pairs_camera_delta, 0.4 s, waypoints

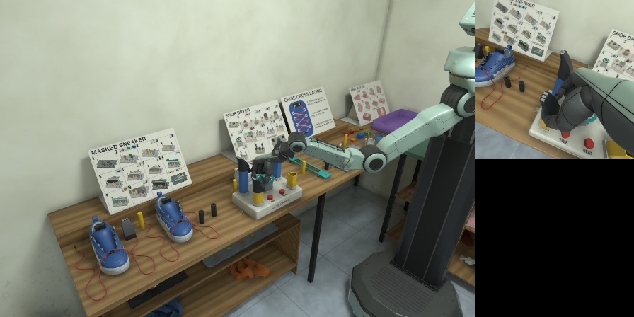R 93 102 1445, -26 93 24, -61 -36 70, 23, tips 19 26 148, 20 82 150, 8 53 77, -13 51 68. Base. Camera 952, -1 -88 -47

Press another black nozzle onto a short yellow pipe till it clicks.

position x=+0 y=+9 z=+5 rotation rx=+0.1 ry=+0.1 rz=-0.2 grip=-15 thumb thumb_x=+4 thumb_y=+38 thumb_z=-12 index index_x=+6 index_y=-35 index_z=-13 middle middle_x=+0 middle_y=+1 middle_z=-1 ring ring_x=+0 ring_y=+1 ring_z=-1 | base forward=+0 left=+0 turn_left=+0.0
